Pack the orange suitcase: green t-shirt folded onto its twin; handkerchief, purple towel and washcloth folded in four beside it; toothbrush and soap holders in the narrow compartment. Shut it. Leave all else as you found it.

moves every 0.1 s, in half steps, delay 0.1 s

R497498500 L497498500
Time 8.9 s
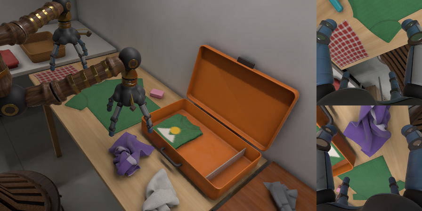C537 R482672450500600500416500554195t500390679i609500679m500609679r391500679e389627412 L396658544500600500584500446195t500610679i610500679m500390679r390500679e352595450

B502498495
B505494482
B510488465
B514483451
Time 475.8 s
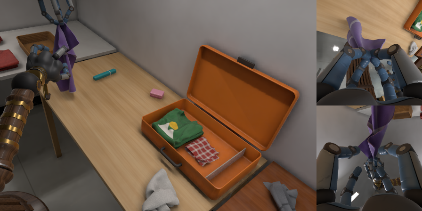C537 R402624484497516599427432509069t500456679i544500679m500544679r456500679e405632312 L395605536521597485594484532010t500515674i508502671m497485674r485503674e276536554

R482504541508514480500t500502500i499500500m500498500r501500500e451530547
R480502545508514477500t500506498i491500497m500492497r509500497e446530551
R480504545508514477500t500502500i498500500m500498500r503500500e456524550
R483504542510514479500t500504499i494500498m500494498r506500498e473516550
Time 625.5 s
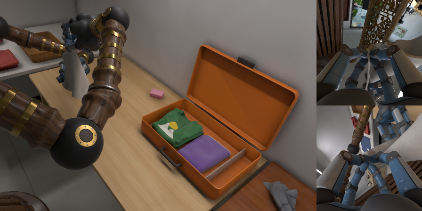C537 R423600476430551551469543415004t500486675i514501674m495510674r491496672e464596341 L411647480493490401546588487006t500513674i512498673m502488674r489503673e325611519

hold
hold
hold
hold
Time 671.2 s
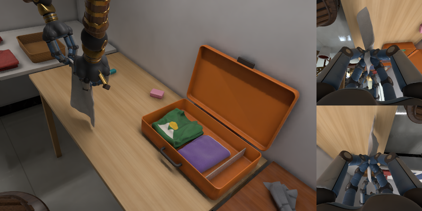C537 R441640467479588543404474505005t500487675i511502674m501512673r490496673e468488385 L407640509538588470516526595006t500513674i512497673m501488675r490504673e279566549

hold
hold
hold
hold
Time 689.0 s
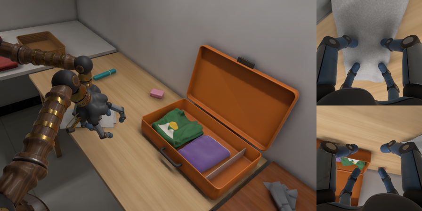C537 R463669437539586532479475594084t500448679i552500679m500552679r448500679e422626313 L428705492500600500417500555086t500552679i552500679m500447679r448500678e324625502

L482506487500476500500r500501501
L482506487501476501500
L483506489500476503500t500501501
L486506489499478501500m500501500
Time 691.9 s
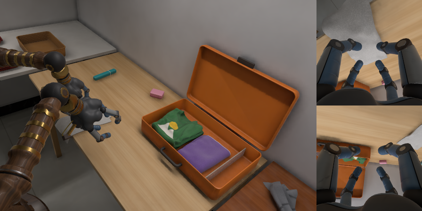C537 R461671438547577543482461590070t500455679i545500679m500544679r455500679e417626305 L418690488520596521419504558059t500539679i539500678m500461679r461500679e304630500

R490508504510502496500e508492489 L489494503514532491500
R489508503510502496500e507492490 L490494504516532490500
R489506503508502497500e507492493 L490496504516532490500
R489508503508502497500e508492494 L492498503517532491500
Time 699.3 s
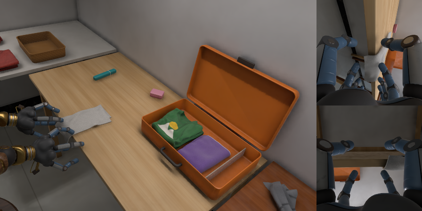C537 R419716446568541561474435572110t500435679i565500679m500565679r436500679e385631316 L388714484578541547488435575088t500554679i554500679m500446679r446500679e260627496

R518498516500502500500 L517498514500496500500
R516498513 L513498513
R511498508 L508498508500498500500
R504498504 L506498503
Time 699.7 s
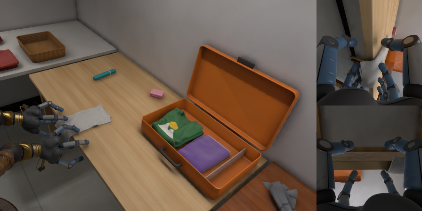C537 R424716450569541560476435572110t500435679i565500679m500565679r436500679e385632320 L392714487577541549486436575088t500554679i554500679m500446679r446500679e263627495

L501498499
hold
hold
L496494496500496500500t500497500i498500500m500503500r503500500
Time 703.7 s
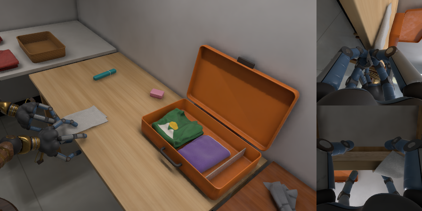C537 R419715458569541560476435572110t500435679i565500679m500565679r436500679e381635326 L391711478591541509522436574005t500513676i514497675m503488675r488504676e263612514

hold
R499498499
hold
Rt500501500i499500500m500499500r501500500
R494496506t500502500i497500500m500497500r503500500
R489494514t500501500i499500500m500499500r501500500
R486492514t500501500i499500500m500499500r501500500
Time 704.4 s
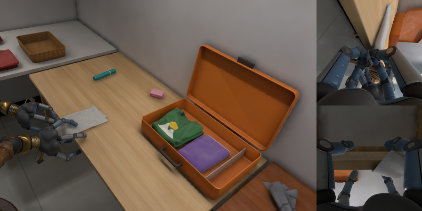C537 R419715459569541560475435572108t500436679i564500679m500564679r436500679e380635327 L391711478591541509522436573005t500513676i514497675m503488675r488504676e263612514

R486490511t500509498i488500498m500488498r512500498
R484488507t500504500i497500500m500497500r503500500
R484488504t500505500i496500500m500496500r504500500
R487490501t500503501i498500501m500498501r502500501
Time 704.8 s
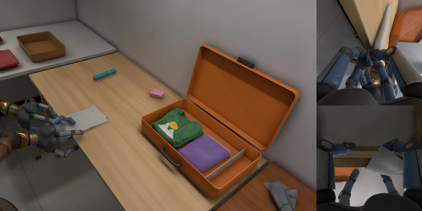C537 R416713462569541560476435572095t500442678i557500678m500557678r444500678e379636328 L391711478591541509522436574005t500513676i514497675m503488675r488504676e263612514

R487492499t500505499i491500499m500491499r509500499
R489494494t500501500i500500501m500500501r500500501
R490496493t500504500i497500500m500497500r503500500e493502496
R492496494i496500501m500496501r503500501
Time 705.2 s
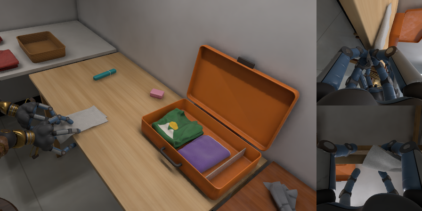C537 R413712462569541560475435572087t500446678i553500678m500553678r448500678e379636328 L391711478591541509522436573005t500513676i514497675m503488675r488504676e263612514

R492496494500498500500t500504500i495500500m500495500r505500500
R492496494t500504500i495500500m500495500r505500500
R492494494t500504500i495500500m500495500r505500500
R493494493500498500500t500504500i495500500m500495500r505500500
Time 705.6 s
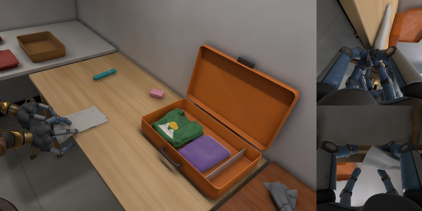C537 R411711461568541560475435572080t500450679i549500679m500549679r451500679e378636327 L391711478591541509522436573005t500513676i514497675m503488675r488504676e263612514

R494496494t500504500i495500500m500495500r505500500
R494496494t500504500i495500500m500495500r505500500
R493496493500498500500t500504500i495500500m500495500r505500500
R494496494t500504500i495500500m500495500r505500500
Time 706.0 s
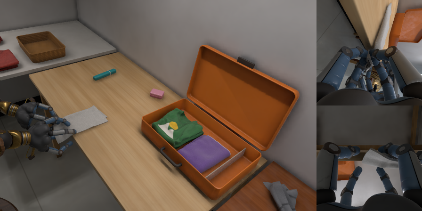C537 R410710460568541561474436572068t500455678i543500679m500543679r457500679e379636325 L391711478591541509522436573005t500513676i514497675m503488675r488504676e263612514

R494496494t500504500i496500500m500496500r504500500
R493496493501498499500t500504500i496500500m500496500r504500500
R494496494501496499500t500504500i496500500m500496500r504500500
R494496494500496500500t500504500i495500500m500495500r505500500
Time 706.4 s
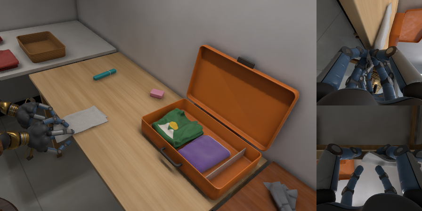C537 R408710459567541562473435571058t500461678i538500679m500538679r462500679e381635324 L391711478591541509522436573005t500513676i514497675m503488675r488504676e263612514

R494498494500496500500t500504501i495500500m500495500r504500500
R494498494500494500500t500504501i495500500m500495500r505500500
R494496494500494500500t500505500i496500500m500496500r504500500
R494498494500496500500t500506500i495500500m500496500r505500500
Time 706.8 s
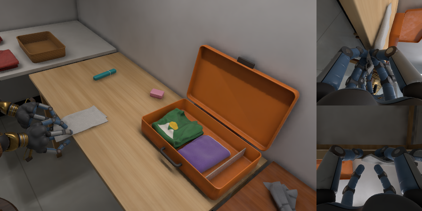C537 R407710458565541564470435570047t500466679i533500679m500533679r467500679e383634322 L391711478591541509522436573005t500513676i514497675m503488675r488504676e263612514

R493500496500496500500t500505498i493500497m500493497r507500497
R494500497500494500500t500501500i499500500m500499500r501500500
R496500496500494500500t500505500i496500500m500496500r504500500
R496500496500494500500t500503501
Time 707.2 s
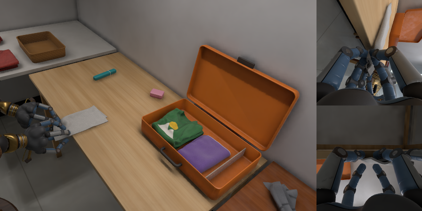C537 R406710458562541567468436569036t500471678i527500678m500527678r473500678e385632321 L391711478591541509522436573005t500513676i514497675m503488675r488504676e263612514

R496500496500494500500t500505500i495500500m500496500r504500500
R494500497500494500500t500505500i495500500m500495500r505500500
R494500497500494500500t500505500i495500500m500495500
R497502497500494500500t500505500i495500500m500495500r505500500
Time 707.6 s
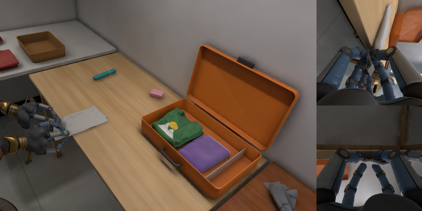C537 R405710457559541569465436568028t500477679i523500679m500524679r476500679e387631320 L391711478591541509522436573005t500513676i514497675m503488675r488504676e263612514

R497502497t500503498i496500498m500496498r504500498
R496500499500498500500t500510495i485500492m500485492r515500492
Rt500516491i476500486m500476486r524500486
Rt500518490i473500483m500473483r526500484
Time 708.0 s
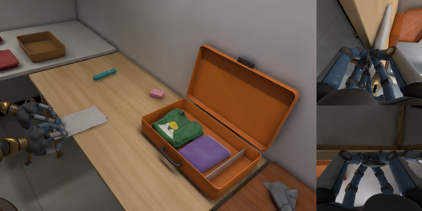C537 R404710457557541571463436567014t500483677i517500677m500517677r484500676e389630320 L391711478591541509522436573005t500513676i514497675m503488675r488504676e263612514

Rt500516490i475502483m502474483r525498484
Rr524497484
Ri476503483m503476483
hold
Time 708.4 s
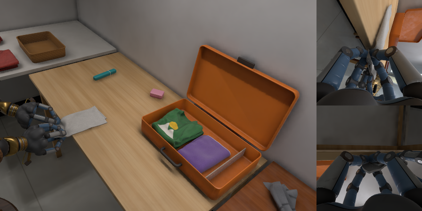C537 R404710457557541571463436567005t500488675i512497675m497513675r487503675e389630320 L391711478591541509522436574005t500513676i514497675m503488675r488504676e263612514

hold
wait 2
R503490497501500501500 L500492500500498500500
R503482497500500503500 L500482500499498501500
R503474500497500506500 L501474501494496503500
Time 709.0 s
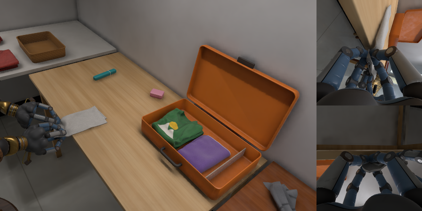C537 R404709457556541571463435567005t500488675i512497675m497513675r487503675e389630319 L391710478591541509521436574005t500512676i514497675m503488675r488504676e263612514

R506468503496500507500 L503468503493496504500
R508462503494502508500 L504460504492494506500
R510456504493502510500 L507454507490494507500
R513452507492500511500 L510452507489492508500
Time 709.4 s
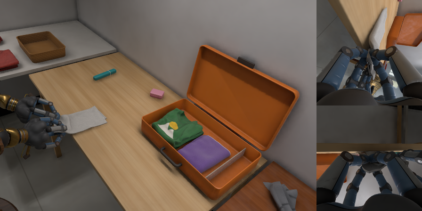C537 R405702458554547569468436569005t500488675i512497675m497513675r487503675e393628318 L392702478589545510521442578005t500512676i514497675m503488675r488504676e263607518

R517450508490500513500 L511450508487492510500
R521448510489500514500t500515490 L517450511486492511500
R524448513489500517500 L520450511484490513500
R528450514489498517500 L521450513484490513500
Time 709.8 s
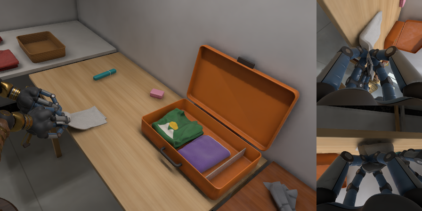C537 R409692461549558565474438574005t500488675i512497675m497513675r487503675e401623318 L395692481584553510520452585005t500512676i514498675m503488675r488504676e267598526

R528450514487498516500r524497484 L523450511486492514500
R530452513486498517500 L525450511486492514500
R530452513486496517500 L524452510484490513500
R530450513486496517500 L523452508483490514500
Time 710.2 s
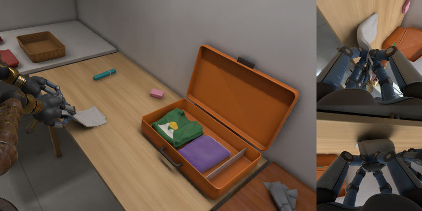C537 R415682464539570559481443580005t500488675i512497675m498513675r487503675e412614322 L400682483577563509519464591005t500512676i514498675m503488675r488503676e276585533

R528450511486496517500 L521452507483490514500
R531452508486494517500 L523452506483490511500
R535452507486492517500 L525452503482490513500
R538450507486492517500i475503482 L527450501482488513500
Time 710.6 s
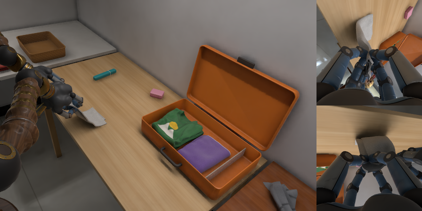C537 R421672466528580553485449585005t500488675i512497675m498512675r487503675e424603328 L405672485570571506514478597005t500512676i514498675m504488676r488503676e285572537

R541450507484492518500 L530450499482488513500
R542452503484490518500 L533452496480488514500
R544452501484488516500 L533454493479486513500
R542452500484488516500 L530454490479486510500i474502482
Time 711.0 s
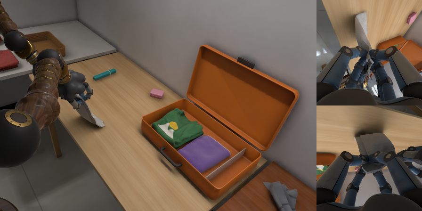C537 R430662467513589544485457589005t500488675i512497675m498512675r487503675e435587333 L412662484563578501506494600005t500512676i515498676m504488676r488503676e295558539

R540454497486488517500 L527454487480486509500
R537456494486486514500 L525456483482486507500
R535458490487486513500 L523458480482486507500
R531460486490488510500 L518462476482486504500
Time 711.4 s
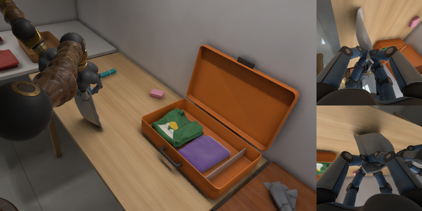C537 R438653466499594535480465592005t500488675i512497675m498512675r487503675e442573338 L419653481557582496494509599005t500512676i515498676m505488676r488502676e302548538

R528462483492488508500e513464510 L517462472483486503500e517488494
R525464480492486508500e511466508 L516462467484486501500e518492493
R527464479492486508500e507474507 L517464466484484501500e518500493
R528464477494486508500e506478506 L518466465484484501500e520506491
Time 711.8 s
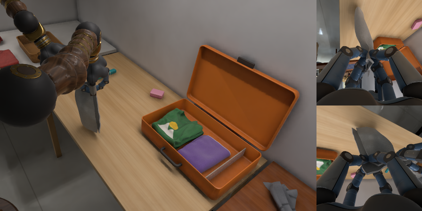C537 R444645462489595529473469591005t500488675i512497676m498512674r487503674e445565338 L423644474556582492483521596004t500512676i515498676m505488676r488502676e306545537

R528464475494486506500 L520466463486484500500e523508489
R530464473493486504500 L521466459489484500500
R531466472492484503500 L521466456493484501500
R531468472493482501500 L524466456493486501500
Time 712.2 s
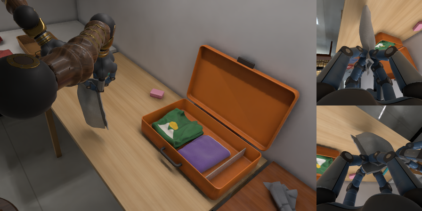C537 R450637456482596523464472589005t500487676i513497676m498512674r487502674e446560337 L428637466556582491470530591004t500512676i515498676m505488676r488502676e310546535

R531470472493480501500 L525468455493486501500
R531472472492480500500e506472517 L524472456496484501500
R531472472493482499500e506472514 L525474455496482501500
R530476470494482500500e504478513 L524476453494482500500
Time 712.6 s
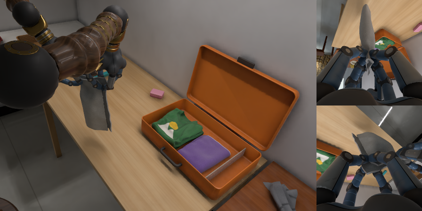C537 R458631450478597515451476584005t500487676i513497676m498512674r487502674e447554338 L434631456556583494459533585004t500511676i515498676m506488676r488502676e319548529

R530478470494482500500 L525476452496484499500
R528480472494480500500 L525480455497482500500e551502463
R528484472494480500500 L524484453497482500500
R527484470496480499500 L524486450496482499500
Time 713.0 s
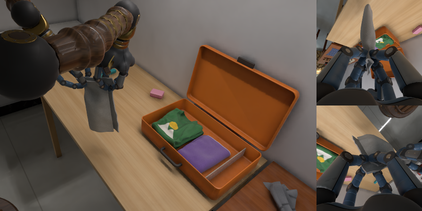C537 R465627443476597508439479577005t500487676i513497676m497512674r487502675e448550338 L441627445556583499448536577004t500512676i515498676m506488675r488502676e330549522

R524484470497480500500 L524486450496480499500
R523486469497480500500e503484511 L521486448497480500500
R523488466496480499500 L523486446499480499500
R521488465496478499500 L521488445499480499500e549502445
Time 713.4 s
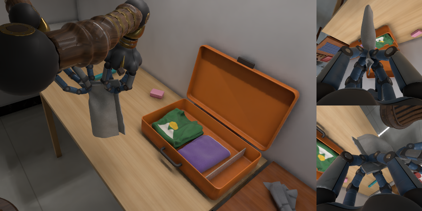C537 R471624435475597502428480567005t500487676i513497676m497512674r487502675e448547337 L447624434555583505437538568004t500512676i515499676m506488675r488502676e341551512

R520490463496478499500 L520490443499480499500e551504438
R517490466496480499500 L520490446499480499500e545504441
R514492469497480500500 L517492449499482499500
R513494473499482499500 L514494455499484499500
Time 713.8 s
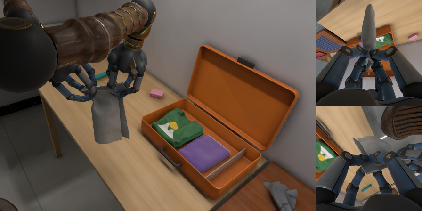C537 R476622427476597496418482555004t500487676i513497676m497511674r487502675e449544335 L452622422554583513427539557004t500512676i516499676m506488675r488502676e351551499

R510494476499486499500 L513496462499486499500
R506496480499490499500 L508496472500488497500
R504498487499492499500 L504496479501492499500
R500498494 L501498490500496500500
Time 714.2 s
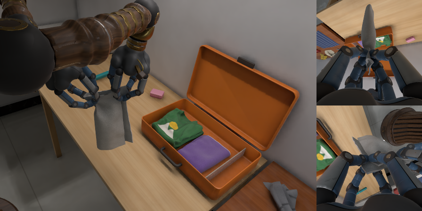C537 R479622422477597493413483546004t500487676i513497676m497511674r487502675e449543333 L456622415553583518422539549004t500512676i516499676m506488675r488502676e358553488

R497496500500498500500
hold
hold
R497498500
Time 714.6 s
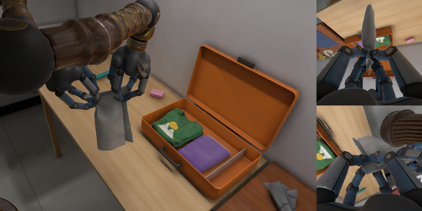C537 R479622422477597492412483545004t500487676i513497676m497511674r487502675e449543333 L456622414553583518422539548004t500512676i516499676m506488675r488502676e359553486

L496496499
hold
hold
hold
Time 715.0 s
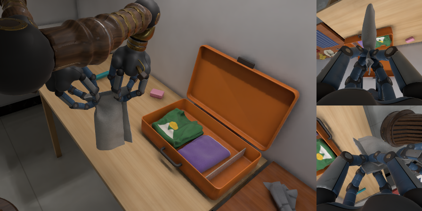C537 R479622421477597492412483545004t500487676i513497676m497511674r487502675e449543333 L456622414553583518422539548004t500512676i516499676m506488675r488501676e359553486

hold
hold
hold
hold
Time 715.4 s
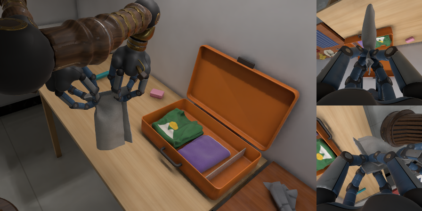C537 R479622421477597492412483545004t500487676i513497676m497511674r487502675e449543333 L456622414553583518422539548004t500512676i516499676m507488675r488501676e359553486

hold
hold
B501497502
B504492504
B508485507
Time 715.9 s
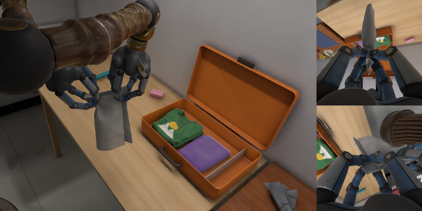C537 R479621422477597492412483545004t500487676i513497676m497511674r487502675e449543333 L456621414553583518422539548004t500512676i516499676m507488675r488501676e359553486

B511479509
B513474512
B516469514
B519464517
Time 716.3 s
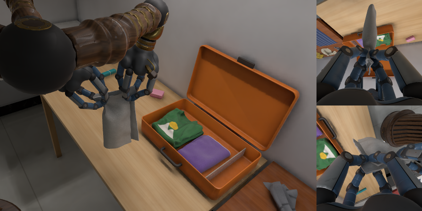C537 R487622423477597492411483542004t500487676i513497676m497511674r487502675e459543334 L464622415552583519420539546004t500512676i516499676m507488675r488501676e365553484

B521460519
B522456521
B524453522
B526450523
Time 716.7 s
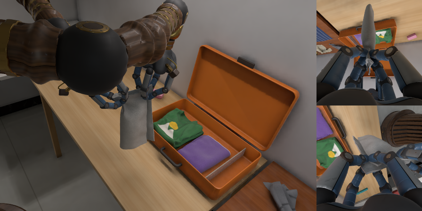C537 R502622427478597490409483537004t500487676i513497676m497511674r487502675e480543336 L480622418551583522418539541004t500512676i516499676m507488675r488501676e377553481

B527448524
B528447525
B529447525
B528447525
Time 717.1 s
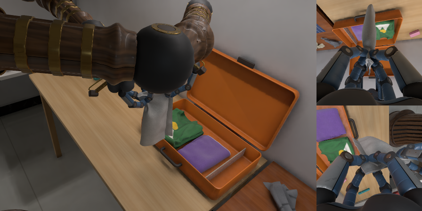C537 R521622433479597489406483530004t500487676i513497676m497511674r487502675e506543341 L500622422549583526415539535004t500512676i516499676m507489675r488501676e393553478

B527448525
B527449524
B526451523
B524454522
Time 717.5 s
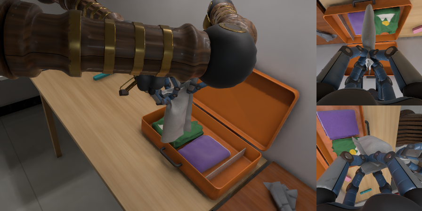C537 R541622442479597487404483523004t500487676i513497676m497511674r487502675e532543349 L520622429547583530412539528004t500512676i516499676m507489675r488501676e409553476

B522457520
B520461518
B518465517
B516470514
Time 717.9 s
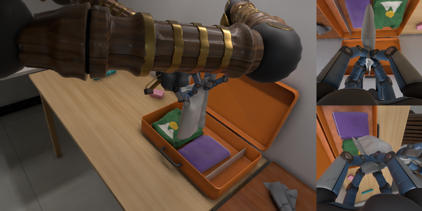C537 R556622449480597486403483517004t500487676i513497676m497511674r487502675e554543356 L537622435545583533411539522004t500512676i516499676m507489675r488501676e422553475

B513476512
B509481509
B506487506
B504493503
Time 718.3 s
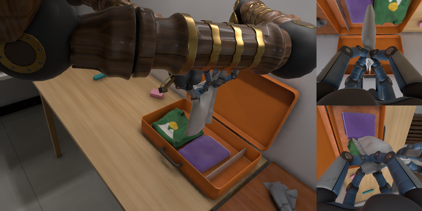C537 R565622455481597485402483513004t500487676i513497676m497511674r487502675e566543361 L546622440543583534410539519004t500512676i516499676m507489675r488501676e430553475

hold
hold
hold
hold
